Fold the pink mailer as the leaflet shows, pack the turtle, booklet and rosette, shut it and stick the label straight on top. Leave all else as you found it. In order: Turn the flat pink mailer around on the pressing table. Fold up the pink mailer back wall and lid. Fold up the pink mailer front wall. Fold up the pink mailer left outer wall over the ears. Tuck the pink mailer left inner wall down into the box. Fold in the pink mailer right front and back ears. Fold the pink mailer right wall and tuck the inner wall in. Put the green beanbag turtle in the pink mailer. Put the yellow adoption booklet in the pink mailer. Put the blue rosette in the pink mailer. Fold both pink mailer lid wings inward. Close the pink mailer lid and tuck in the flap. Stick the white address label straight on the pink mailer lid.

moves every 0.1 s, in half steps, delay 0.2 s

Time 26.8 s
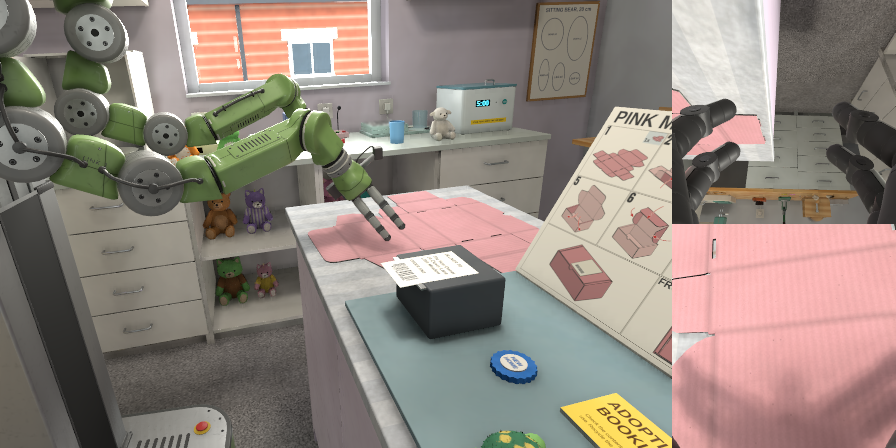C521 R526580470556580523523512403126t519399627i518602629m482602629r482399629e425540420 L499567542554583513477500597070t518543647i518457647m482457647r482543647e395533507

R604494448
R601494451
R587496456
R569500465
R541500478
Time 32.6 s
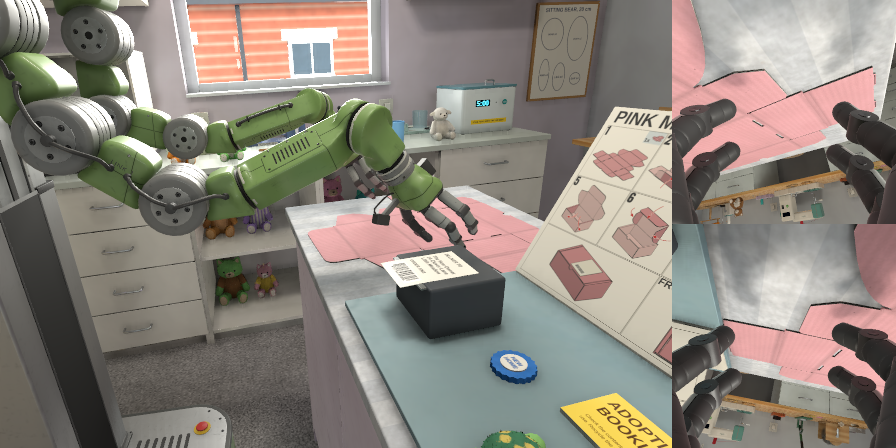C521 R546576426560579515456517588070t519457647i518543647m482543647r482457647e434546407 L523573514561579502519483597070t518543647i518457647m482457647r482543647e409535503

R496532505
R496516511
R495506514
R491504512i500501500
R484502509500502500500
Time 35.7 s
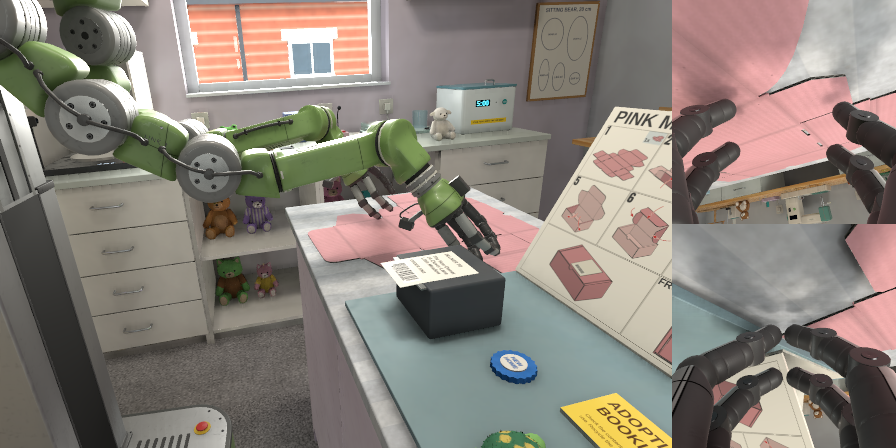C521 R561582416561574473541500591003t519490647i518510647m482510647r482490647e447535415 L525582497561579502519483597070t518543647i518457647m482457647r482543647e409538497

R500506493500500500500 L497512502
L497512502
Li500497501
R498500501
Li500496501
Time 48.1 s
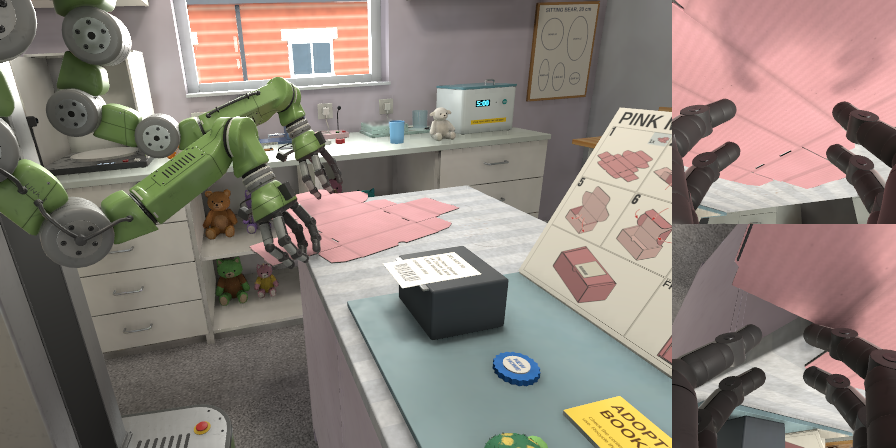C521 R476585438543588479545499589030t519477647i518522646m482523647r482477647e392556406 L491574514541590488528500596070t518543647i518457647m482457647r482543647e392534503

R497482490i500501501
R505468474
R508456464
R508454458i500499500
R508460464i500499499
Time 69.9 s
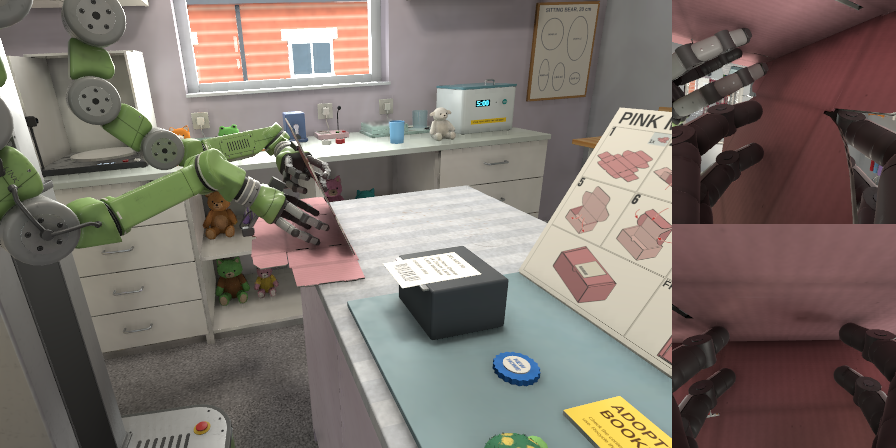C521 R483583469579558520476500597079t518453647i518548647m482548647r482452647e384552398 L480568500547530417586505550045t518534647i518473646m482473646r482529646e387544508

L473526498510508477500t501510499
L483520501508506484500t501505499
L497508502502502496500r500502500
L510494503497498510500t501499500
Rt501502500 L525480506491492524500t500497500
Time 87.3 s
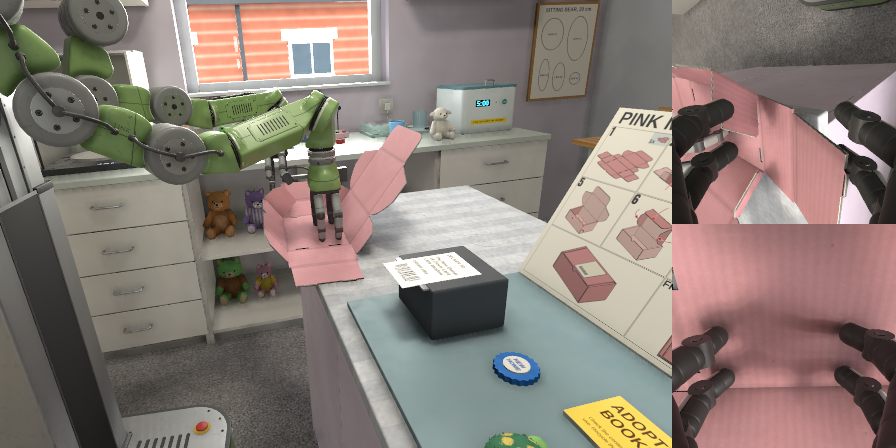C521 R490586474501600500484500599080t518452647i518548647m482548647r482452647e427532430 L456571529506578437494563577073t519544647i518456647m482456647r482546647e395518518

Re495506496 L526470455508500501500r500497500e500500480
Rm500500499 L528478451508500501500e503508480
Re496508498 L530486450508500501500e503514480
Re496506498 L528494448508502501500r500496500e505514484
Rr500505500 L530502447508502501500
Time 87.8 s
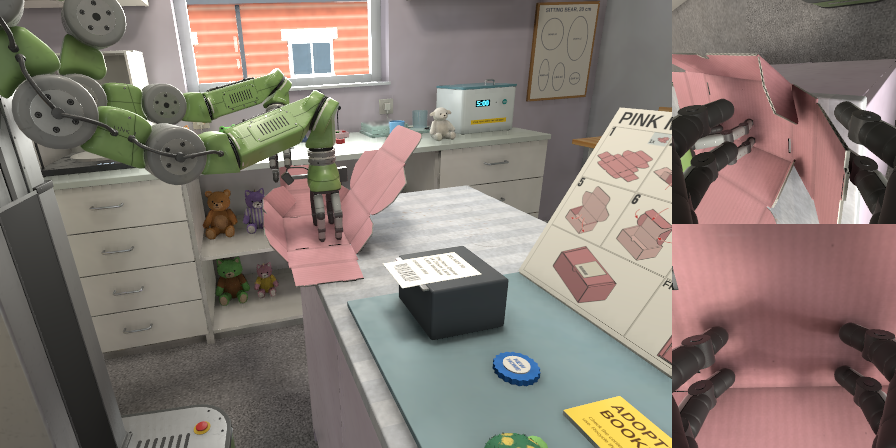C521 R490586474501600500484500599080t518452647i518548647m482548647r482452647e427532430 L462562517506582444493557582073t519544647i518456647m482456647r482546647e394518512

L530508447507500500500
Ri500500501 L528510448506500501500
L524512452504500499500
L518510458503500500500r500496500
L513506470
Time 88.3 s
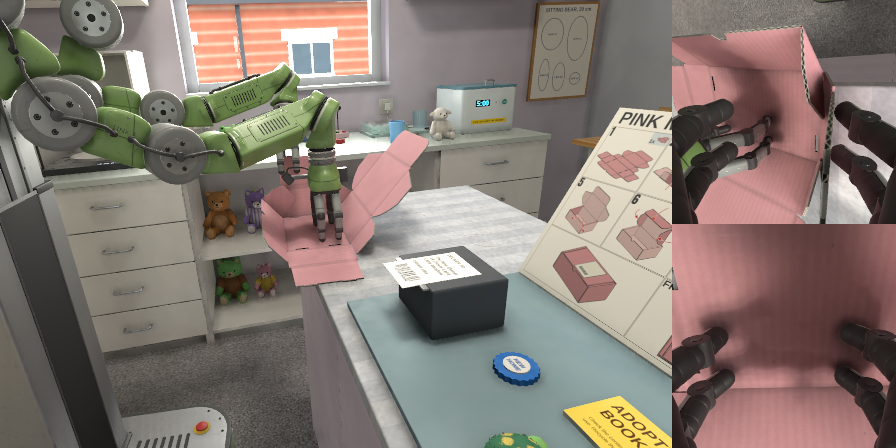C521 R490587474501600501484499599081t518452647i518548647m482548646r482452646e427532430 L469563505504586450493551586073t519544647i518456647m482456647r482545647e396521508

Ri500499501 L511500484
L509490518
L510480553499500498500
L507476575496500498500
Rr500504502 L505478582494500499500
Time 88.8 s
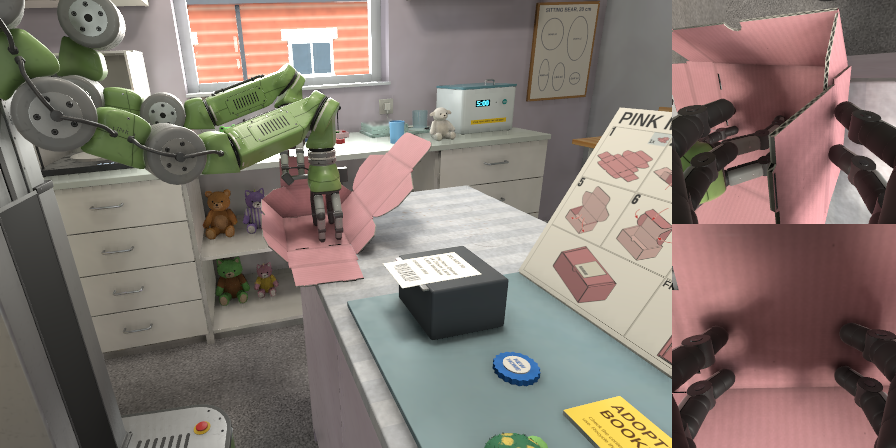C521 R490587474501600501484499599081t518452647i518549647m482548646r482452646e427532430 L471563501504587451493550587073t519544647i518456647m482456647r482544646e397521507

L503484586493500500500
Ri500498501 L503490586494502499500r500499500
L500496583494506495500r500502500
L500500576494514489500e521476544
L500504560497534477500e518480537
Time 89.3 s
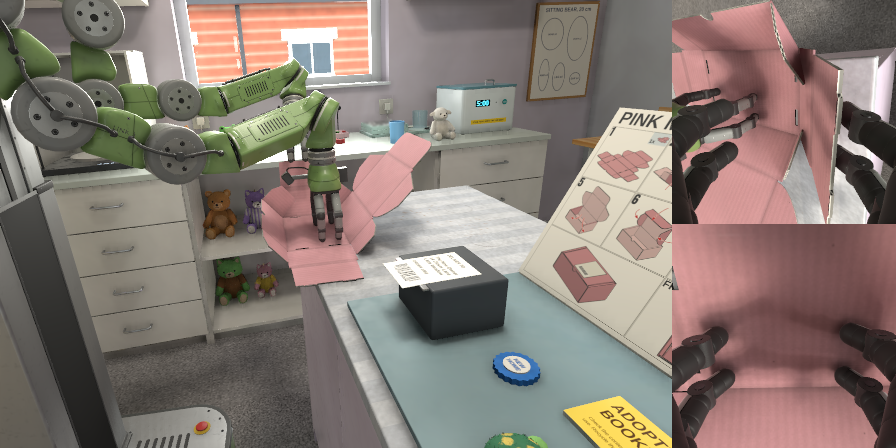C521 R490586474501600500484500599080t518452647i518548646m482548646r482452647e427532430 L473558524505584445494555583073t519544647i518456647m482456647r482542647e405513519

L504502545503552465500e516486528
L504504535504562456500e511496522
L504500532505566454500e510496520
Ri500499501r500505501 L503502530506568452500e510496520
Re495508496 L503500530506568452500e512498519
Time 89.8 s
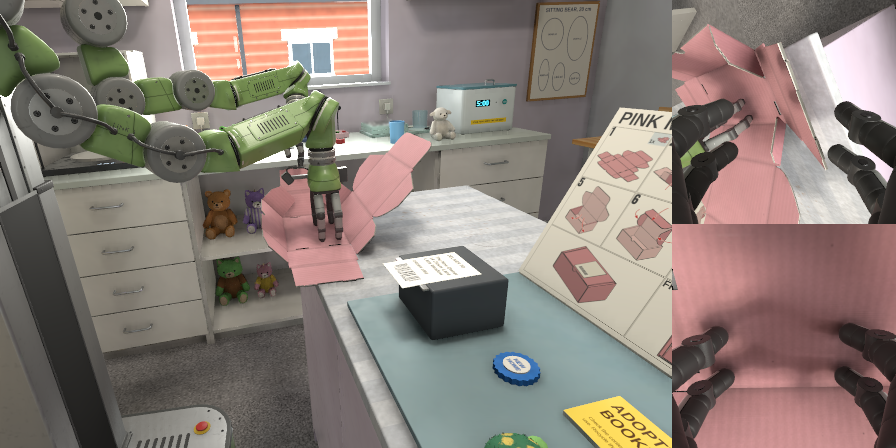C521 R490586474501600500484500599080t518452647i518548646m482548646r482452647e427531430 L473558537505581442534553578073t519544647i518456647m482456647r482544647e409510526

L503502530506568452500e511496522
L506502531506568452500e511494522
L503502530505568454500
L503502528504562456500
L503500520505546466500e507500515
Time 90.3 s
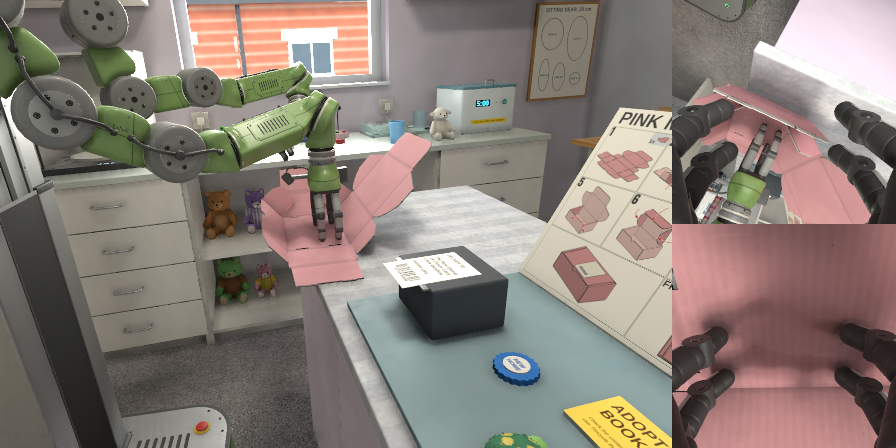C521 R490587474501600500484500599080t518452647i518548646m482548646r482452647e427532430 L474559546504581442591520535073t519544647i518456647m482456647r482544647e413509533

L501500512503528480500
L501500504
L502502499502504499500
hold
hold
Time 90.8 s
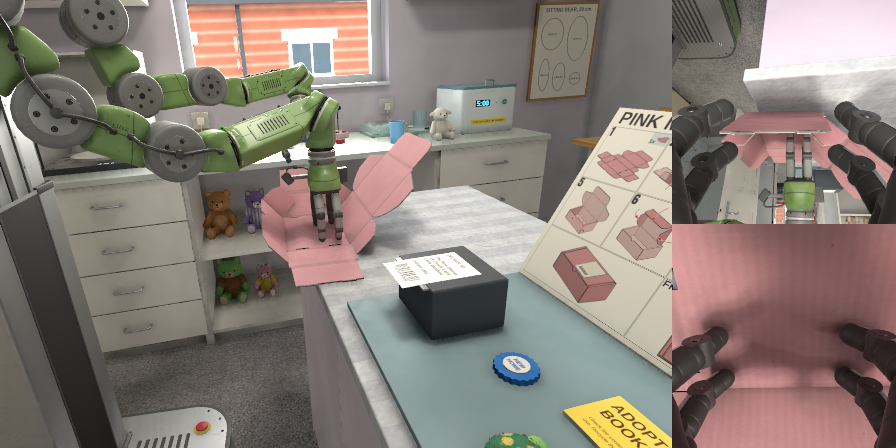C521 R490587474501600500484500599080t518452647i518548646m482548646r482452647e427531430 L474559550504581442600500507073t519544647i518456647m482456647r482544647e414509535

Ri500499502r500505501 Lt500501500r500501500
Lt500510500i500491500m500491499r500510500
Lt500529497i500471497m500471497r500529497
Lt500543490i500453489m500454489r500547489
Lt500545481i500452482m500452482r500548482
Lt500529484
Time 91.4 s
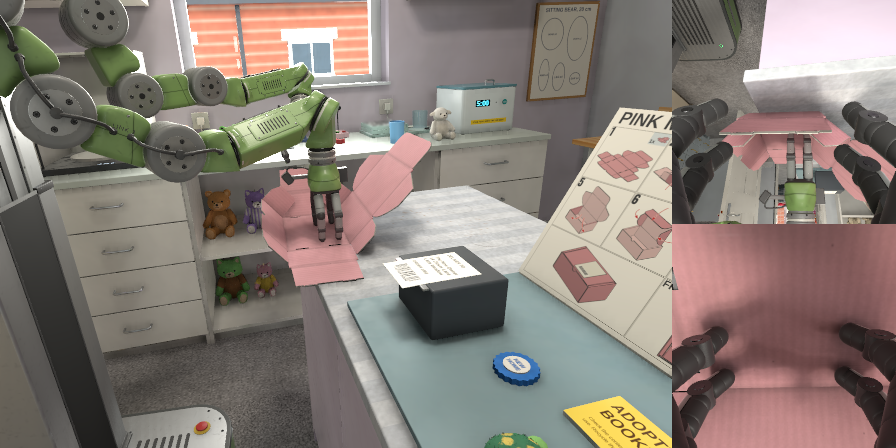C521 R490586474501600500484500599080t518452647i518548647m482548646r482452647e427531430 L474559550504582442600500506093t519555647i518446647m482446647r482554647e414509535

Lt500515489m500484489
Ri500499501r500506501 Lt500508494
Lt500506494i500498498
Lr500501499
L502504496
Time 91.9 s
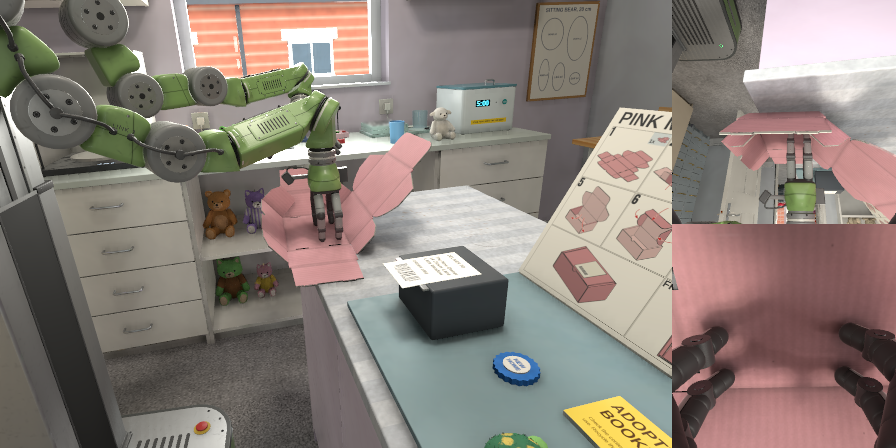C521 R490586474501600500484500599080t518452647i518548647m482548646r482452647e427531430 L474559550504582442600500506126t519600629i518399629m482398629r482602629e414509535

L503514490499500498500
L505530481496502498500
L509548468492504496500
L511562459490506497500
L512572453489506496500
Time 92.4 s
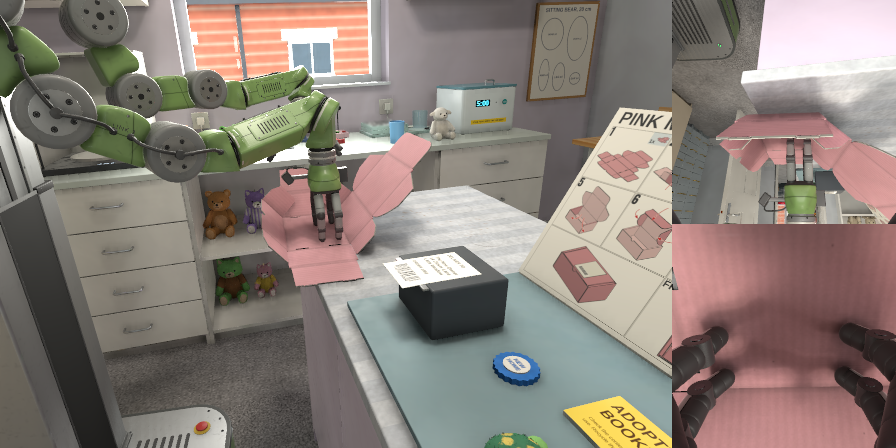C521 R490586474501600500484500599080t518452647i518548647m482548646r482452647e427531430 L475563547504581441600499505126t519601627i518399630m482398629r482602629e414513534

L514570452489504496500
L514564452491504494500
L512556450492504496500
L510550450492506496500
L510542450
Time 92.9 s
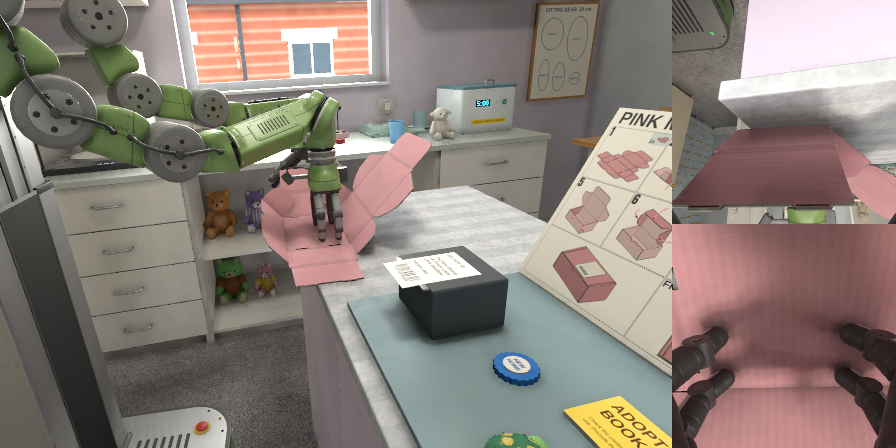C521 R490586474501600500484500599080t518452647i518548647m482548646r482452647e427531430 L477579536504575434600496501126t519601627i518399630m482398629r482602629e415523531

L511528449496502498500
L510518444
L509508443499502498500
L509504443
L510500447
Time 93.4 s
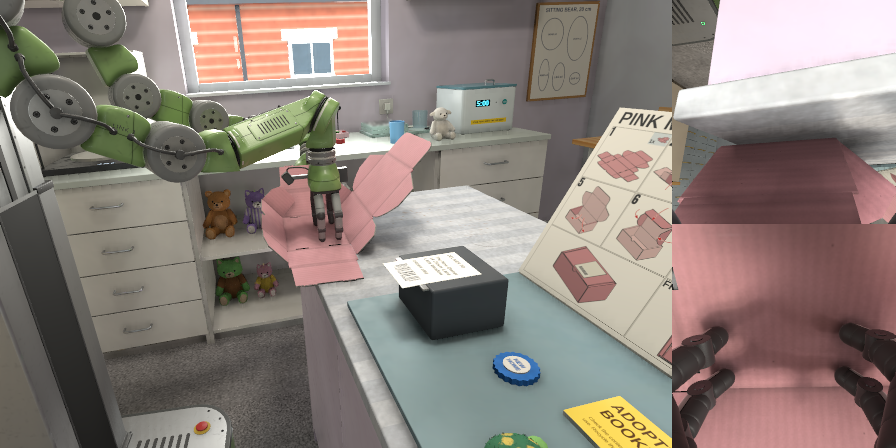C521 R490586474501600500484500599080t518452647i518548647m482548646r482452647e427531430 L480588522503572430600494498126t519601627i518399630m482398629r482602628e414530524

L508500454500498500500
L501502459500494497500
L495506464499490496500
L490508467500484493500
L488508471500482493500
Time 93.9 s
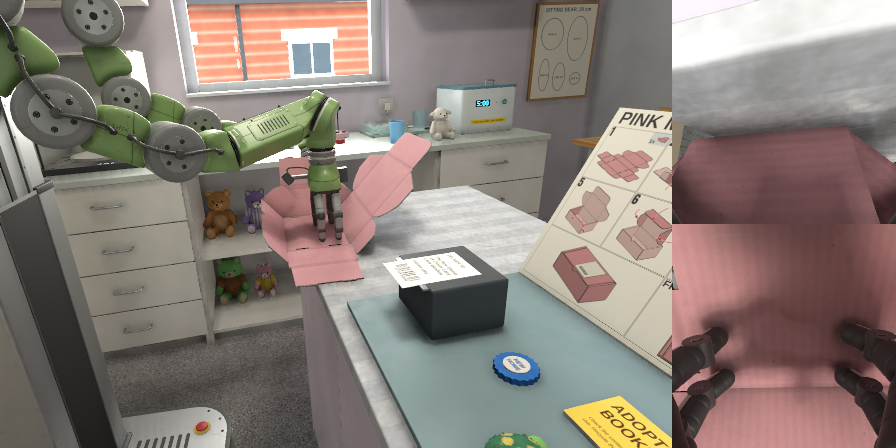C521 R490587474501600500484500599080t518452647i518548646m482548646r482452647e427531430 L481588510505572430600493501126t519601627i518399630m482398629r482603628e409534518

L489508473502484496500
L496504478502488499500
Lr500498502
Rr500508500 Lr500498502
Ri500501501r500509500
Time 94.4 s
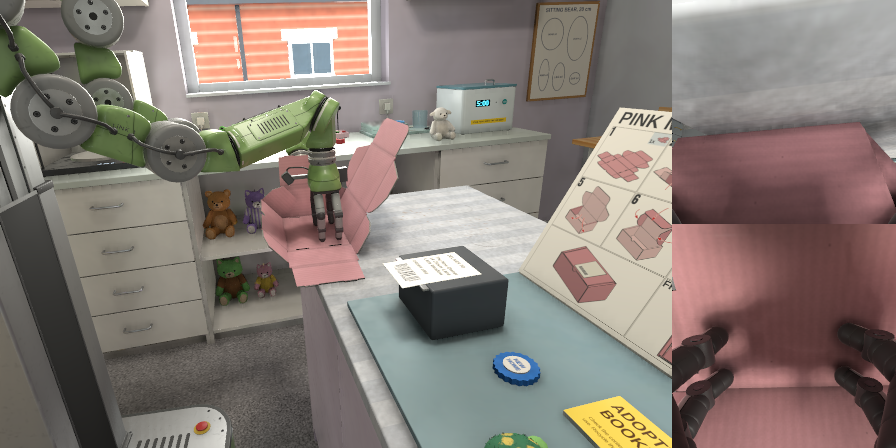C521 R490587474501600500484500599079t518452647i518547646m482548646r482450647e427531430 L479589506518571432598489515126t519601627i518399630m482397628r482604627e400538513

Rr500510500 Lr500497503
Lt500495503i500505503r500492505
Rr500511501 L501500492t500490508i500511507r500486509
Ri500501501r500511501 L500498493t500489509i500513508r500485509
L497494492502500503500t500488509i500512508r500501499
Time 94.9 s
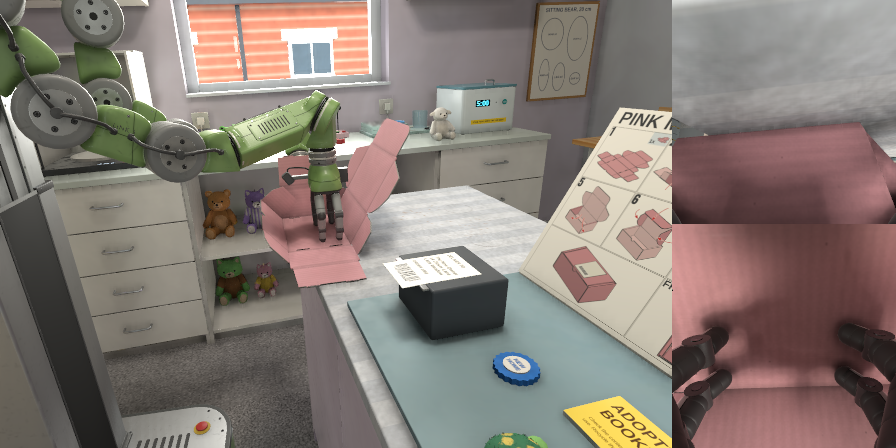C521 R490587474500600500483500599079t518452647i518547646m482548646r482450646e427531430 L479589505518570431598489515126t519599629i518402631m482397628r482601629e400538513

Ri500502502r500512502 L497490492502500506500t500488509i500510507
Rm500500501 L496488495500500507500t500489508i500512508
Rr500513501 L498486497t500490507i500512507
L498486497501500504500t500489506i500506504r500502499
L499488498499500506500t500492503i500506502
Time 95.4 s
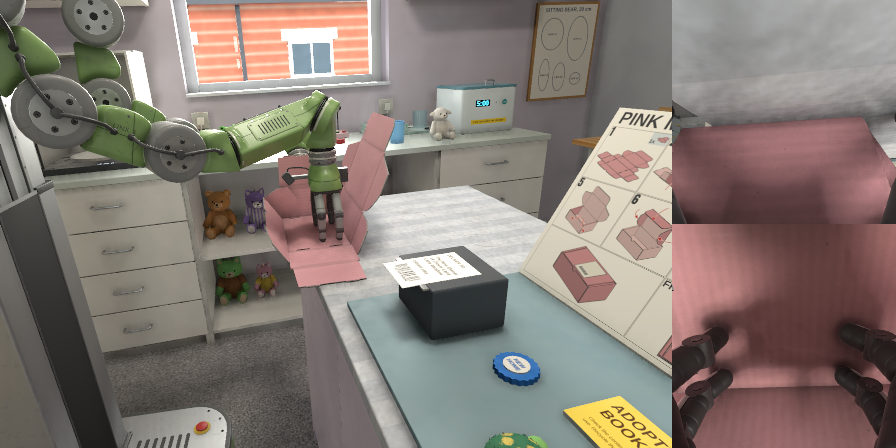C521 R490586474501600500483500599080t518452647i518548647m482548647r482451647e427531430 L478587505516571431599492515126t518582642i518419643m482398628r482598631e400537513

Rm500499500 L499488498499500506500t500502498i500504501m500503503r500496503
L500488500501502504500t500501499i500509503m500507506r500490507
L500488500501502504500t500501499
L500488500498500504500t500499500
L500488500498500504500m500504503
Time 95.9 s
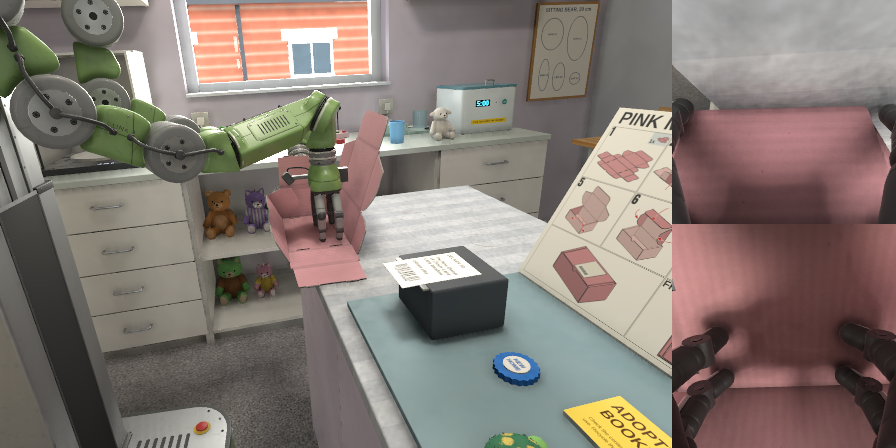C521 R490586474501600500483500599080t518452647i518548647m482548647r482451647e427531430 L478585505513571431599496515126t518577645i518429647m482400631r482596633e401535514

Rr500512501 L500488500498500504500
Lm500503502
L502494499501498502500r500497502
Ri500501501 L502496499
Rr500513500 L502498499501500502500
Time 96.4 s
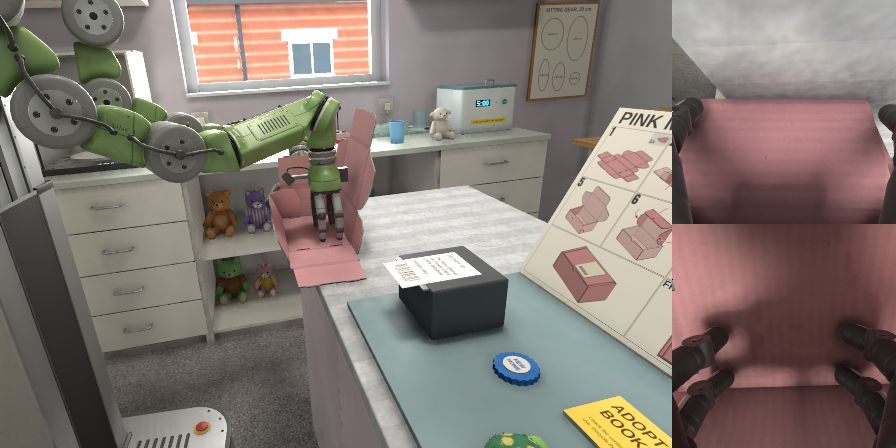C521 R490586474501600500483500599080t518452647i518548647m482548647r482451647e427531430 L477583506511570430599499515126t518576645i518433649m482403633r482593635e402534514

L502500499501500502500
hold
R493526498 L502502499
L502502499501500502500
L502502499
hold
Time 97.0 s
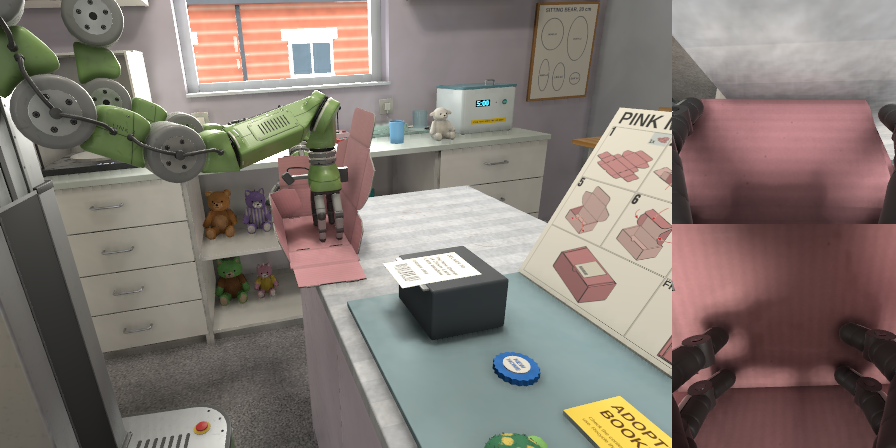C521 R490587474501600501483500599080t518452647i518548647m482548647r482453646e427531430 L477583506511571431599499515126t518576645i518433649m482403633r482592635e402534514

Ri500500501
Rr500511501
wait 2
L502500499
L502498499
Rr500511501 L500496500
L500494500
L503494500
hold
L502496499
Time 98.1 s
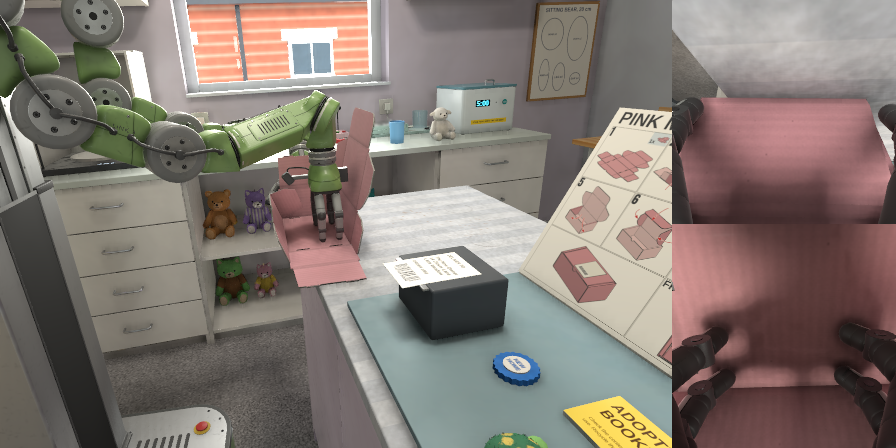C521 R490587474501600500483500599080t518452647i518548647m482548647r482452646e427531430 L477582506511571431599500515126t518576645i518433649m482404633r482592636e402534514

Rr500510501
L502498499i500501500r500497501
Rm500500499 L503502498t500497501i500504501m500505503r500494503
L503504498t500496502i500506502m500506504r500493504
L502504496t500494503i500509503m500509506r500491505
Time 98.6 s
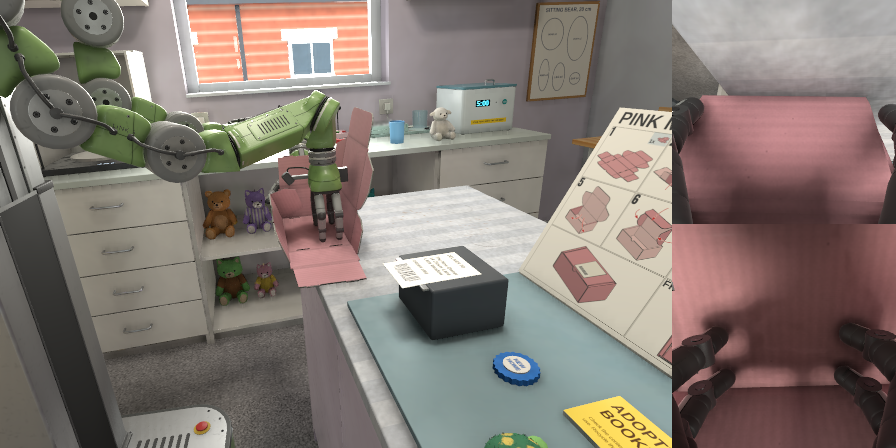C521 R490586474501600500483500599080t518452647i518548647m482548647r482452647e427531430 L477582506510571431599500515126t518576645i518433649m482404633r482592636e402534514

Rm500501501 L502504496t500494502i500510503m500510506r500490505
Li500510502m500512506r500489505
Ri500501501 Lt500494501i500511502m500512506r500489505
Lt500494502i500514503m500511506r500490505
Rm500499500 Lt500492503i500516503r500490505
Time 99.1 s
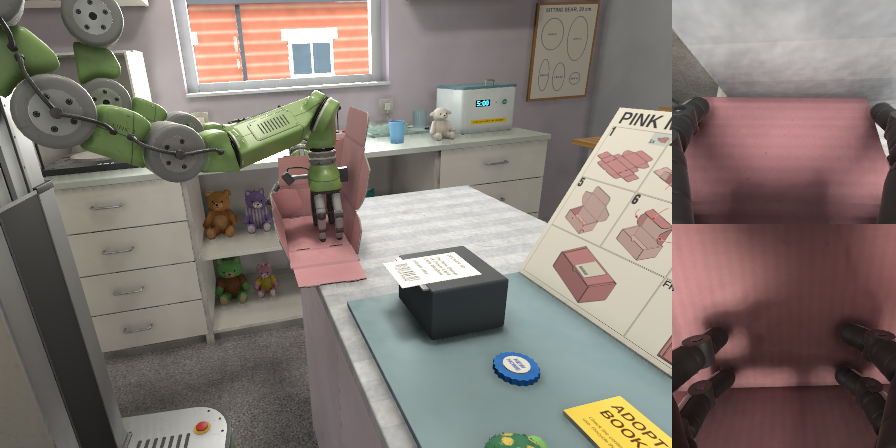C521 R490586474501600500483500599080t518452647i518548646m482549647r482452647e427531430 L477582506510571431599500515118t519571647i518436650m482408636r482586638e403534514

Lt500492503i500518503m500510506r500489505
Rr500510501 Lt500490503i500520503m500511506r500488506
Li500522503m500512507r500487506
Lt499489503i500524503m500513507r500487506
Lt499488502i500523503m500518509r500482507
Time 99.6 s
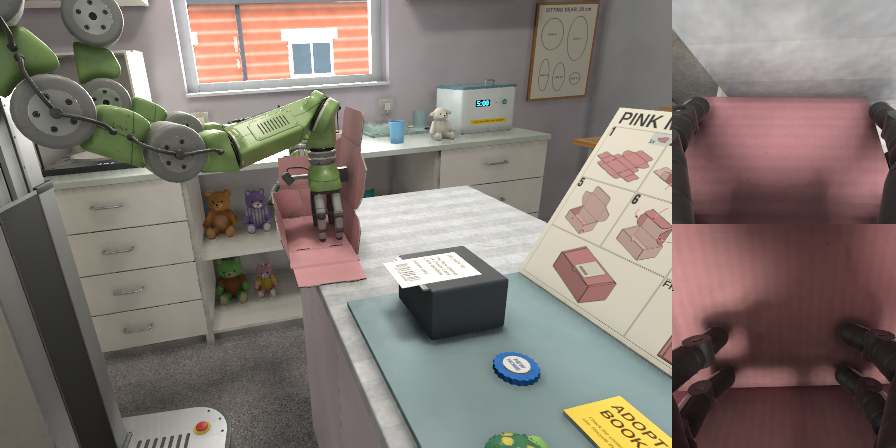C521 R490586474501600500483500599080t518452647i518548646m482548647r482452647e427531430 L477582506511571431599500515117t519570648i518436650m482410637r482584639e403534514

Ri500502501 Lt499488503i500525503m500519509r500481508
Lt499487503i500527503m500520509r500480508
L504504495502500499500t499490502i500528503m500518507r500481507
Lt499490501i500530502m500516506r500481506
Rm500498500 Lt500489501i500532502m500516506r500481506
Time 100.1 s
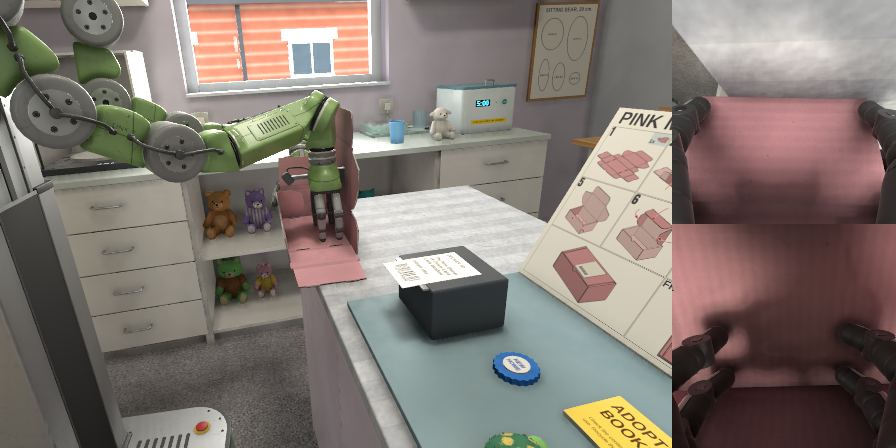C521 R490586474501600500483500599080t518452647i518548646m482548647r482452647e427531430 L477582506511571431599500515109t519562650i518437650m482420642r482577642e402534514

Lt500488502i500534502m500517506r500480506
Lm500516506r500481506
Lt500493501i500526503m500508504r500489504
Lt499500500i500515503m500498500r500498502
R494524495t500503500i500497501m500496500r500508501 Lt500506498i500507501m500491496r500506498
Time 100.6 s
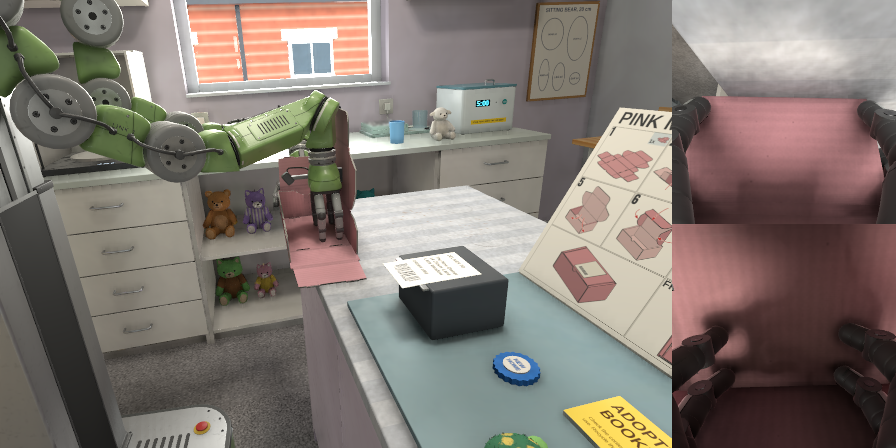C521 R490586474501600500483500599080t518452647i518548646m482548647r482452647e427531430 L477582506511571431599500516109t519562650i518437650m482422643r482575643e402534514

R492516493t500504500i500495500m500495500r500506500 Lt500505499i500508502m500493497r500504499
R490502490t500504500m500496500r500505500 Lt500502499i500511502m500502501r500497501
R486480485t500500499i500497500r500502500 Lt499490502i500526503m500518507r500482506
R487456483500500500500t500509499i500485499m500485499r500515499 Lt499480503i500540501m500531510r500469508
R486436485504500499500t500519497i500472495m500472495r500528495 Lt500481502i500539500m500530509r500468508
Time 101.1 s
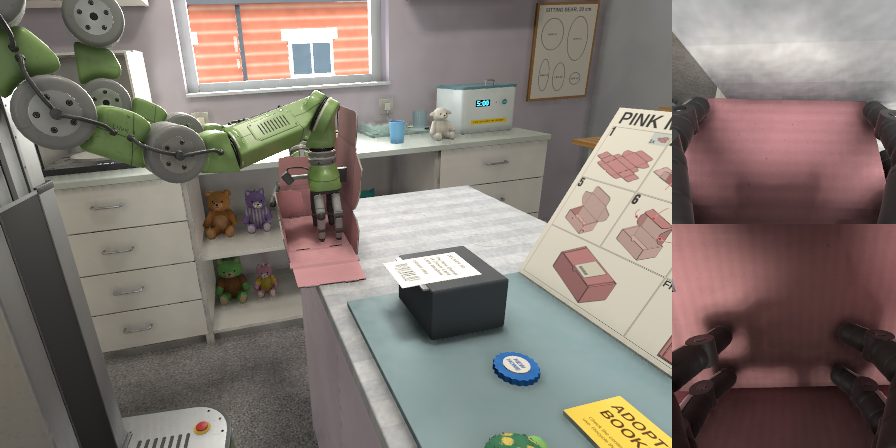C521 R489586473500600500484500599073t518456647i518545646m482544647r482455647e426532429 L478583506511572431599500515112t519565648i518438650m482415640r482581641e402534514

R484430492508500501500t500521497i500471494m500472494r500530494 Lt500483501i500539495m500530506r500463509
R486442501510500503500t500493501i500510501m500511501r500490501 Lt500522496i500482494m500501503r500490507
R494470505507500502500 Li500478493m500498502r500487508
Li500475492r500484509
Li500490497r500485507
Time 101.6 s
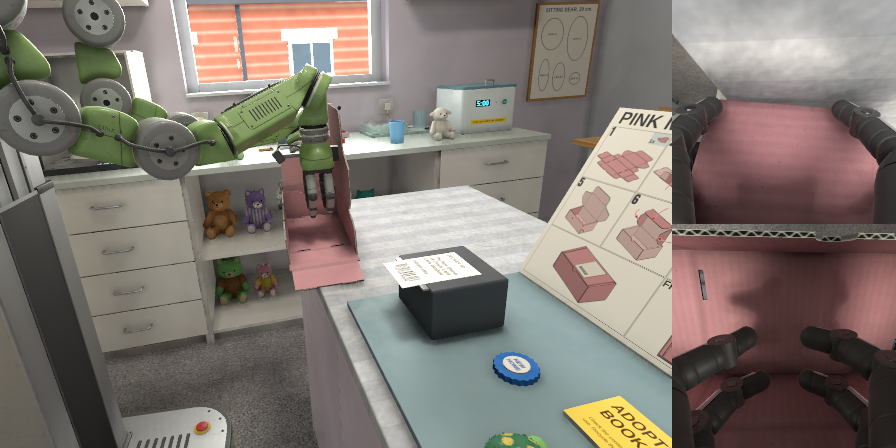C521 R486573471500600505484495599033t518472645i518521643m482520643r482479643e424529427 L477583505511571431599500515086t519547651i518445651m482431646r482581641e402534514

Li500501500m500506503r500488504
Li500505502m500503501r500497500
R496496498m500501500 Lm500501500r500504498
R492478506508500501500 L496498498m500500499r500507497
R484456515518498504500 L494498499
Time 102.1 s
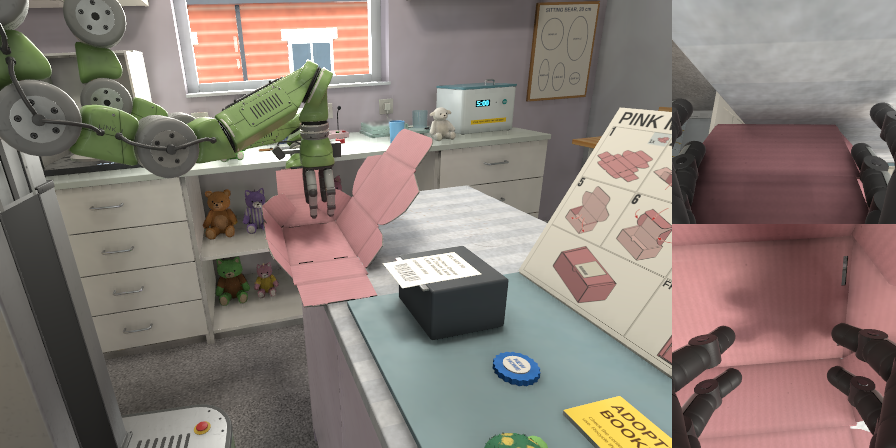C521 R486572472499600506484494598070t518457647i518543646m482542647r482457647e424528427 L478583506511572431599500515126t518571647i518427646m482429648r482564649e402534514

R478436527529498505500
R476426538536500508500
R476428548538500506500 L498498497
R477438555533500507500
R480456566528500507500
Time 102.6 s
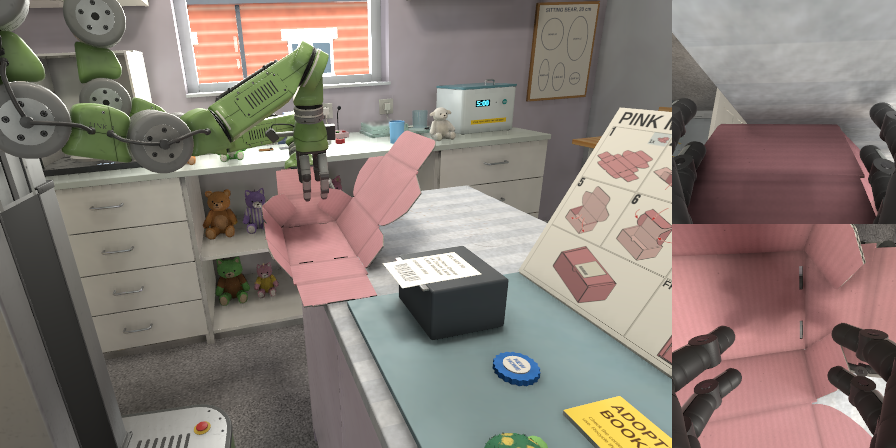C521 R482558480496596527484473595070t518457647i518543646m482543647r482457647e423524424 L477583506511572431599500515126t518571647i518429646m482429647r482571647e401534514

R483472571522500506500
R485488567515500503500
R487500553511500502500
R491504532
R495504514
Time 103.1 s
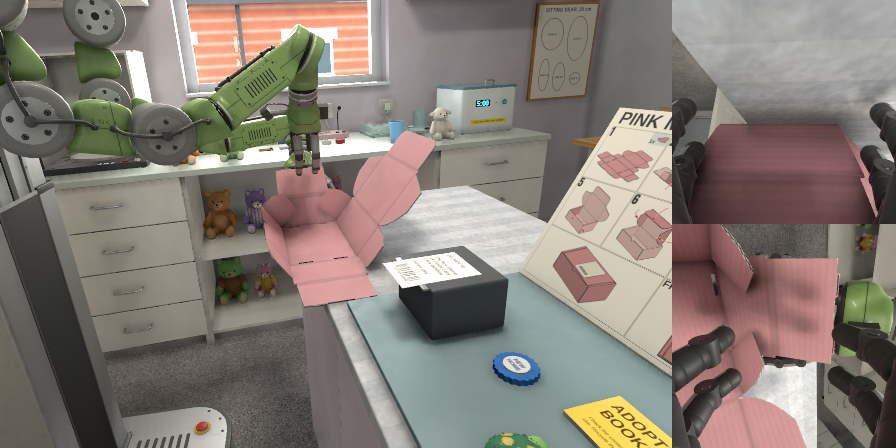C521 R478550497492589545485454588070t518457647i518543646m482543647r482457647e424523428 L477583506511572431599500515126t518571647i518429647m482429647r482571647e401534513

hold
hold
hold
hold
hold
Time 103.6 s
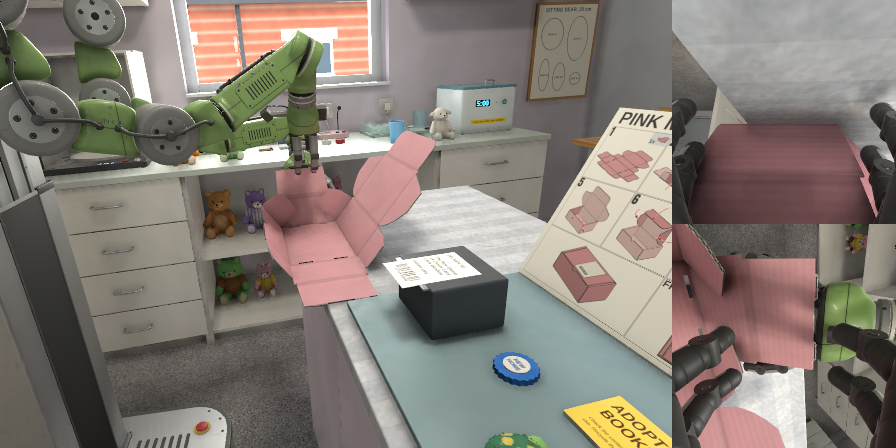C521 R478551500492588546485453587070t518457647i518543646m482543647r482457647e424524429 L477583506511572431599500515126t518571647i518429647m482429647r482571647e401534513

R498498497 L496498498
L495496496
hold
R498498497
hold
R498498497t500498500i500502500m500502500r500498500 L499500498t500503500i500498500m500498500r500503500
R502500486494500499500t500495500i500505500m500505500r500495500 L502500499501500502500t500508497i500493497m500492497r500508497
R505502471490498497500m500505500r500495500 L502502499t500513493i500488494m500487494r500513494
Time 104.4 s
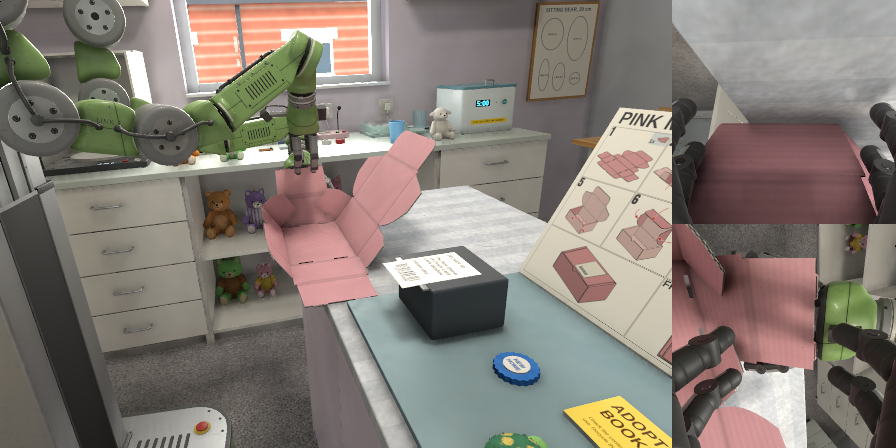C521 R477551500492588546485453587070t518457647i518543646m482543647r482457647e424524429 L477583506511572431599500515126t518571647i518428647m482429647r482571647e401535513

R512506446482498496500 L502500499t500517489i500484490m500483490r500516490
R517510427474498495500 Lt500518487i500481488m500481488r500519488
R522510413470500493500 Lt500518486i500480487m500480487r500520487
R521512409467498493500
R522512407467498493500 Lt500506495
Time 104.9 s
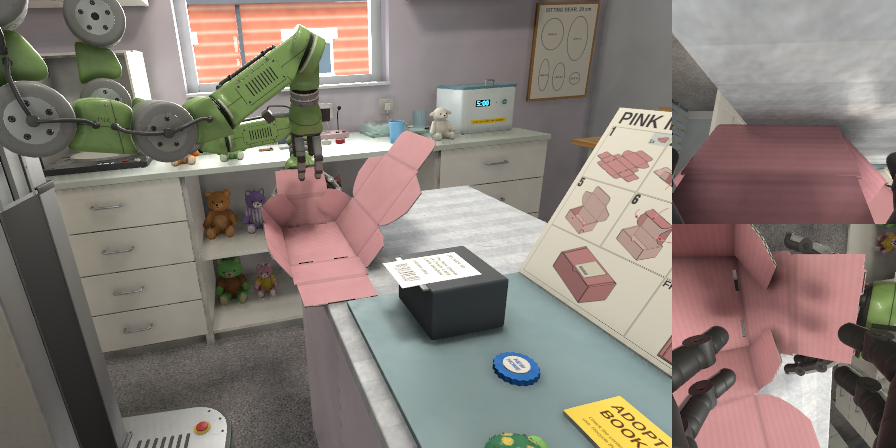C521 R481553486495595531483469593079t518452647i518547646m482547647r482453647e424521427 L477583506510572431599500515126t518595632i518406634m482406634r482594634e402534514

R522514410468498494500e500480487 Le503502500
R521520416469498496500
R519530425474500495500
R516550445482500496500e500518493
R515566466490500497500e500526493
